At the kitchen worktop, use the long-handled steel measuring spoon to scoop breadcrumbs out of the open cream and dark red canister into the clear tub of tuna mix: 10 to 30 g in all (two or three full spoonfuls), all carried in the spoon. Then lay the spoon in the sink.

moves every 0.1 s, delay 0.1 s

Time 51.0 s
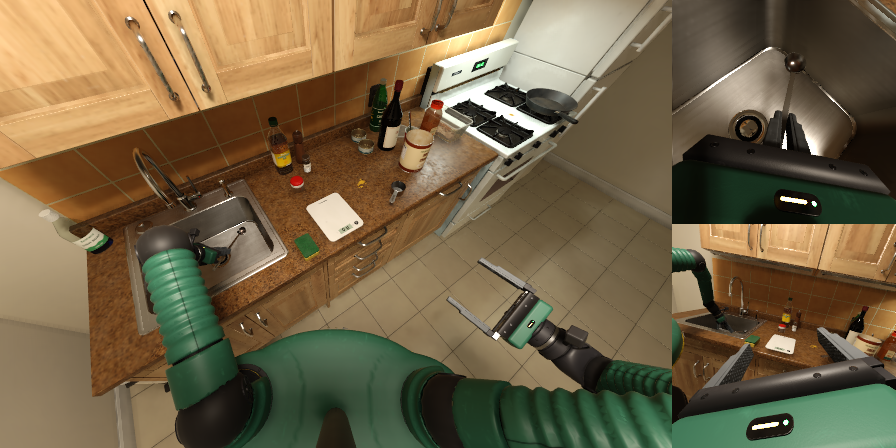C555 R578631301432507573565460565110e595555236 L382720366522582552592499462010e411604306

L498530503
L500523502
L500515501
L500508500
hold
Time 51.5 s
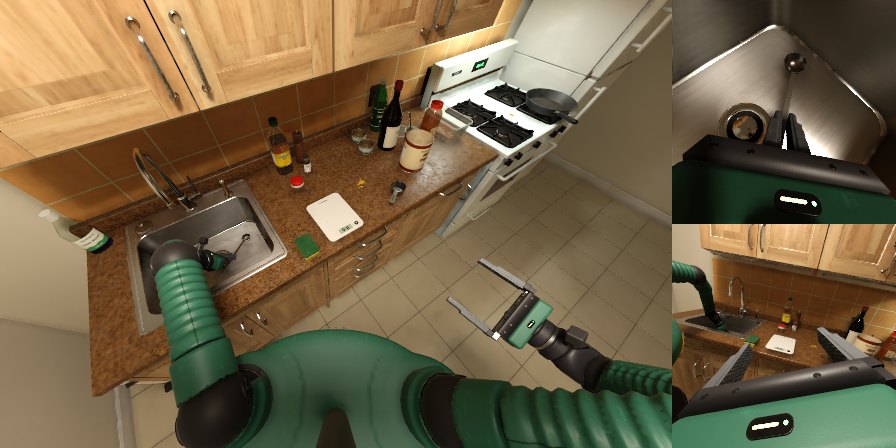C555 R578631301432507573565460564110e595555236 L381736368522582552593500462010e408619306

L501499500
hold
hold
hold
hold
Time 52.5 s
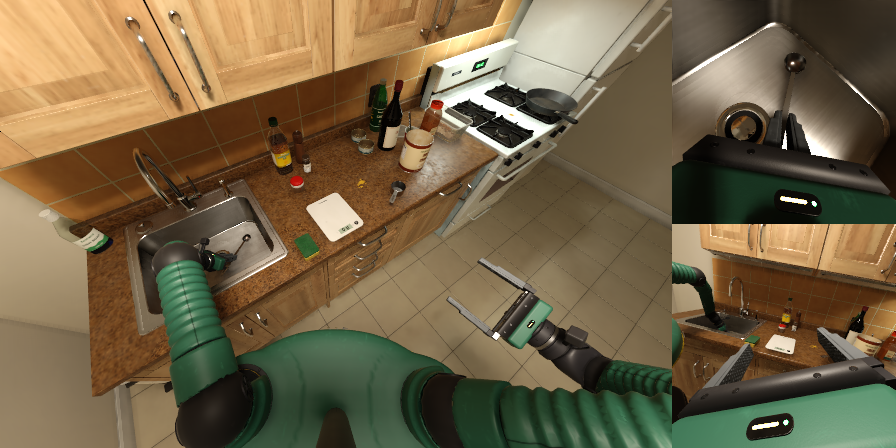C555 R578631301432507573565460564110e595555236 L381737368521582553593500462010e408619306

hold
L500500499
L500502499
L500503499
L500503500
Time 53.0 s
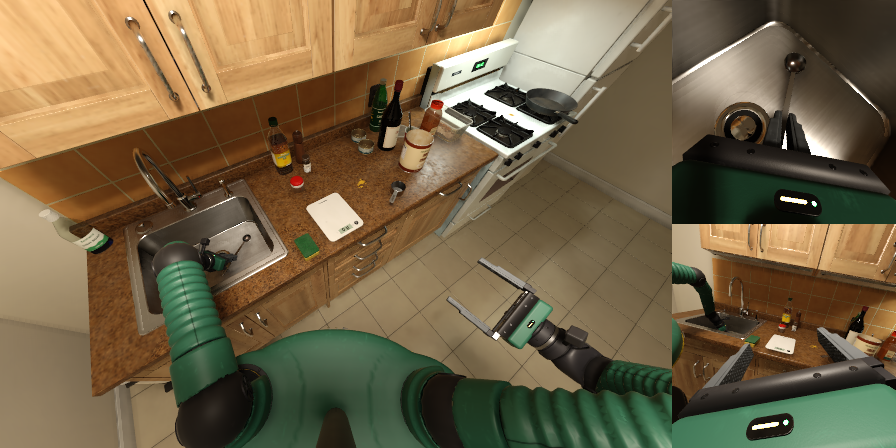C555 R578631301432507573565460564110e595555236 L381737368521582552593500462010e408620306

L500504499
L501504499
L501505499
L500499499
hold
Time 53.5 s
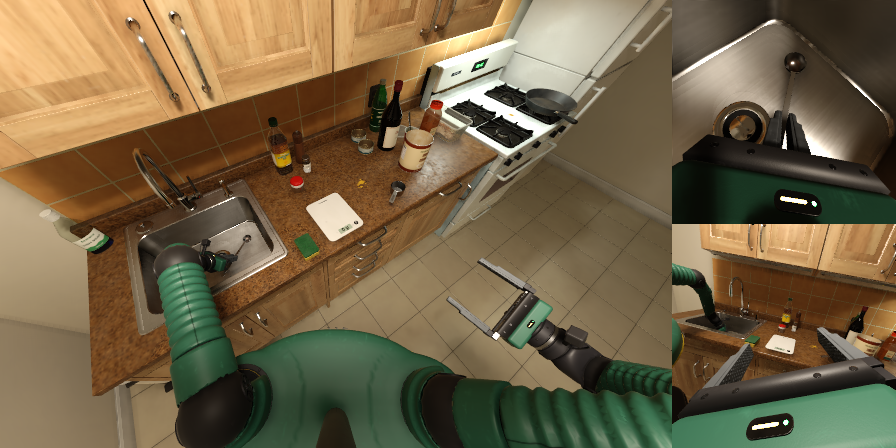C555 R577631301432507573565460564110e594556236 L381739369521582553593501462010e407622306

hold
L500499499500500500500
hold
hold
L500498499
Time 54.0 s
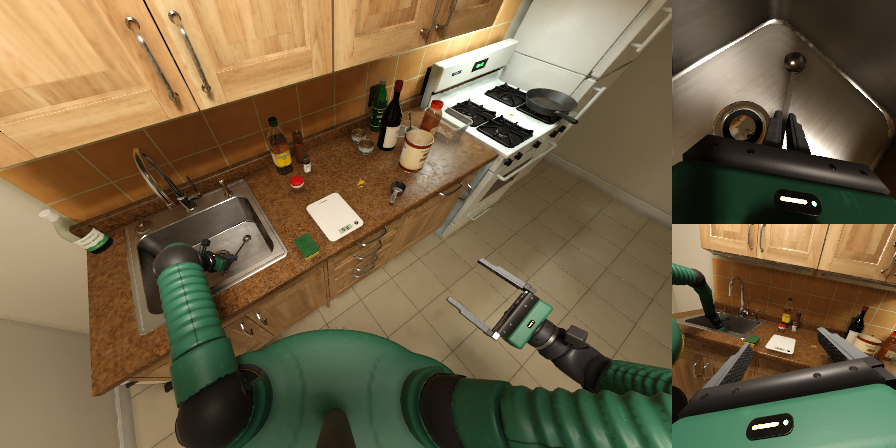C555 R577631301432507573565460564110e595555236 L381739368521582553593500462010e407622306

L500498499500500500519
hold
hold
hold
hold
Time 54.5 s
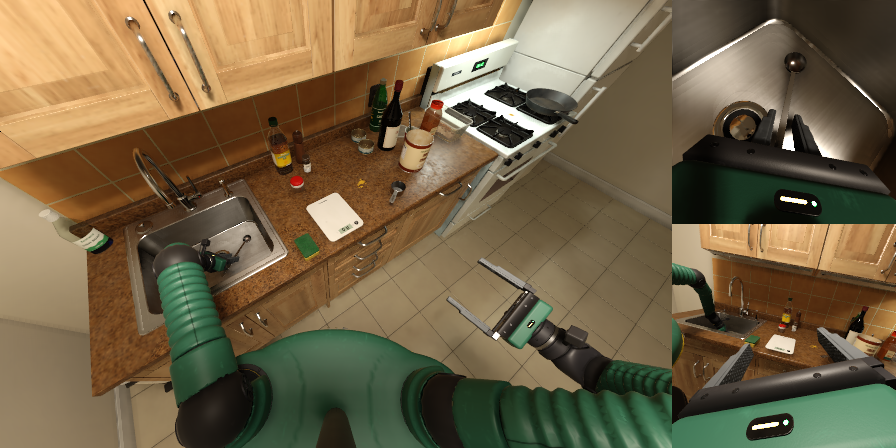C555 R578631301432507573565460564110e595555236 L381739368521582553593500462029e408621306

hold
L501493498
L501486498
L502474497
L503463496
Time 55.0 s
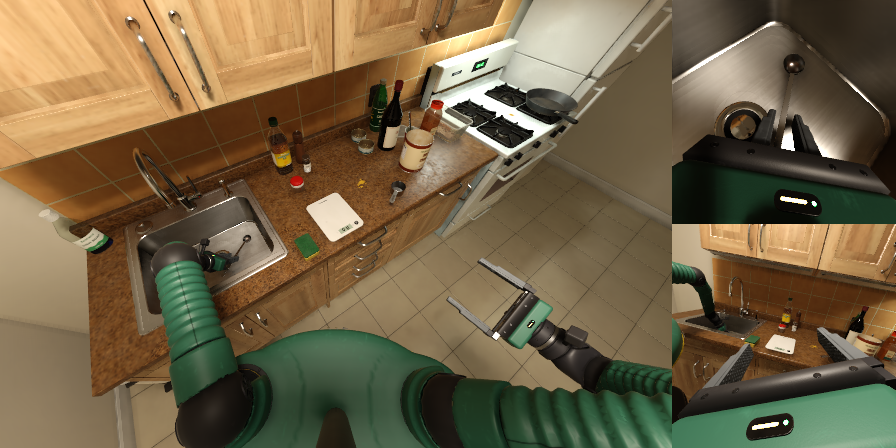C555 R578631301432507573565460564110e595555236 L381736368521582553593500462029e408618306

L503452496
L503445495e513455499
L503442494
L504443494
L505444492
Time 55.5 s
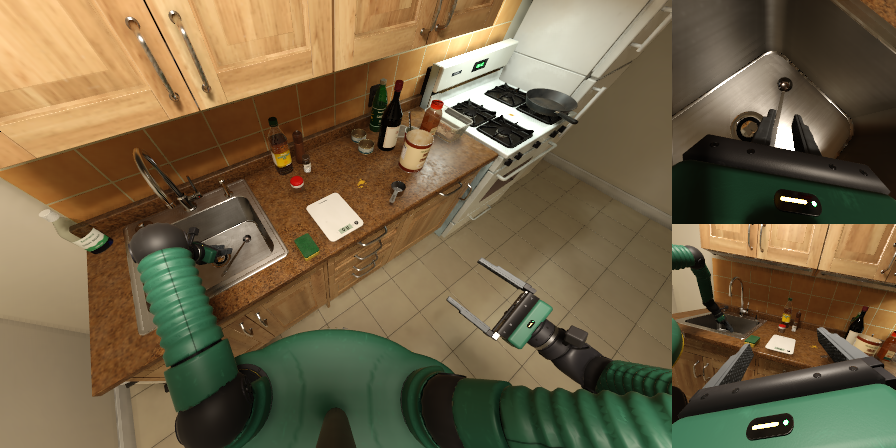C555 R578631301432507573565460564110e595555236 L382712366521582553593501463029e413596305

L507444489
L511446483
L515450477499500499540
L518454472499500499540e522461477
L520457468499501499540e523462474
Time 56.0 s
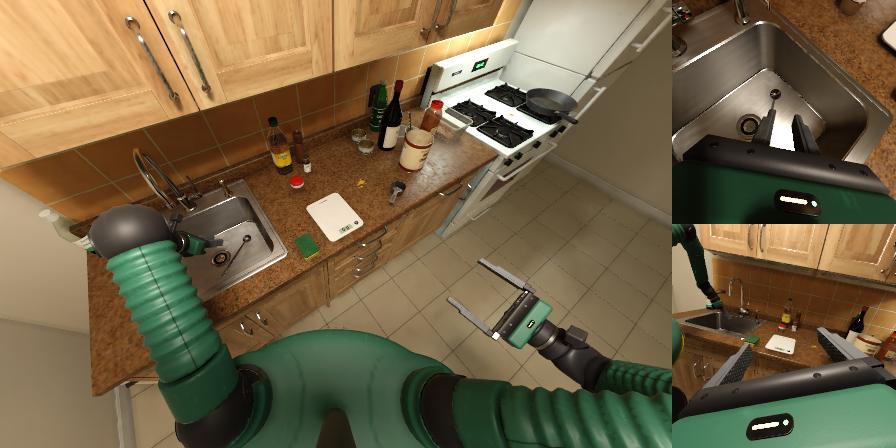C555 R577631301432507573565460564110e595555236 L387684359521582553593501463033e422572296

L521458466500501499540e522463469
L521460466500501499540
L520464470499501499533
L517469474
L511478481
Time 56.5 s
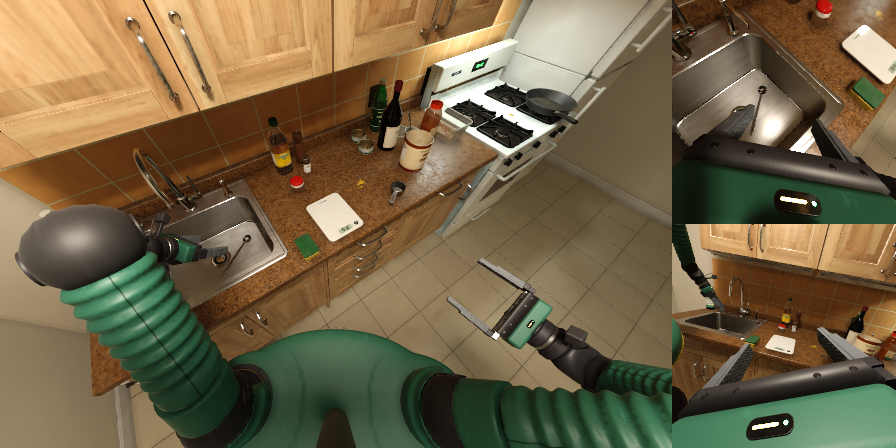C555 R577631301432507573565460564110e595556236 L398663342521582553593501463105e433553279

L506487489
L502494495
hold
hold
hold
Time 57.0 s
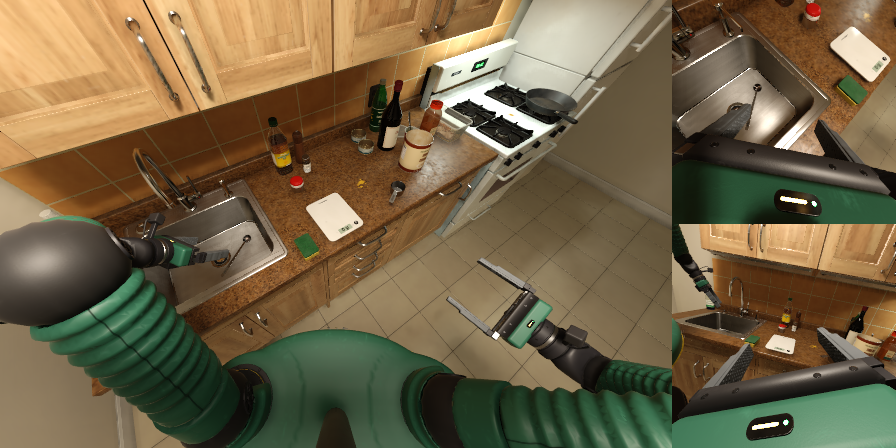C555 R577631301432507573565460564110e595555236 L401656337522582553593500462110e437548271

hold
hold
hold
hold
hold
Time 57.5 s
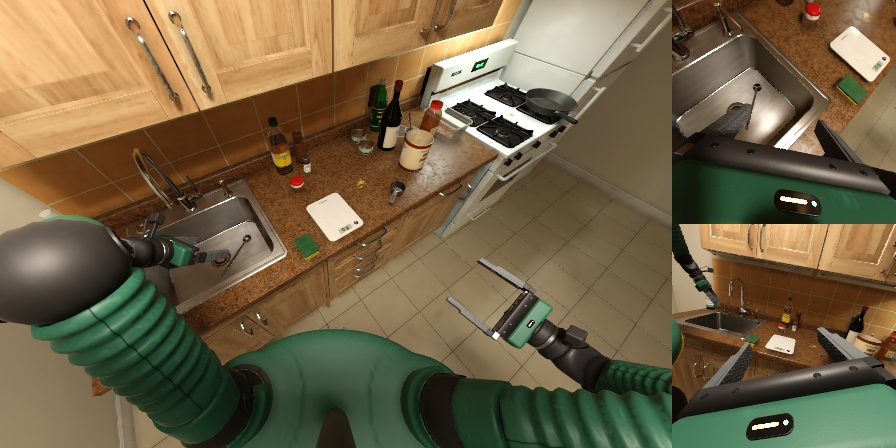C555 R577631301432507573565460564110e595556236 L401656337522582552593500462110e437548271

hold
hold
hold
hold
hold
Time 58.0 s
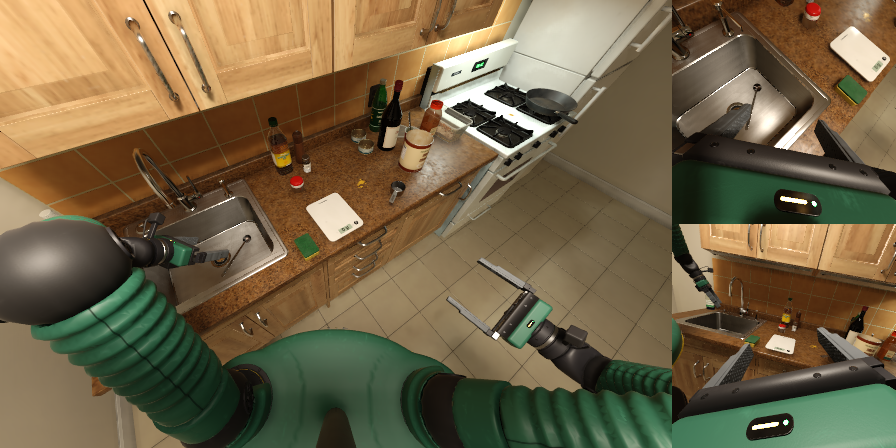C555 R577631301432507573565460564110e595555236 L401656337522582552593500462110e437548271

hold
hold
hold
hold
hold
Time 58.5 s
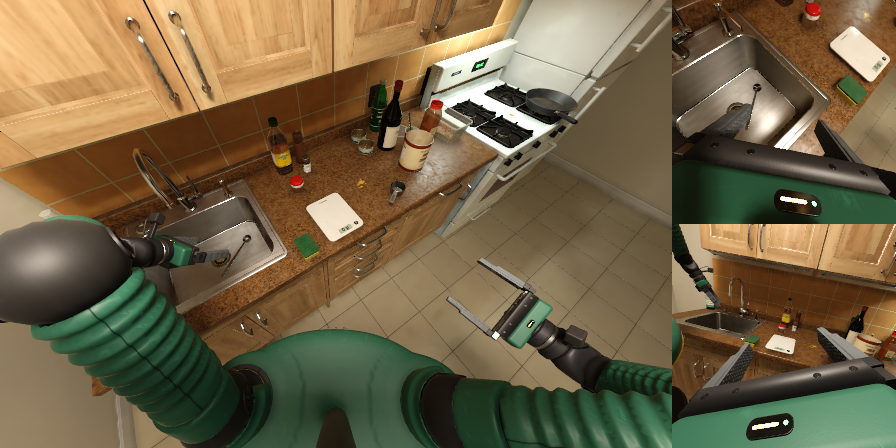C555 R577631301432507573565460564110e595555236 L401656337522582552593500462110e437548271

done
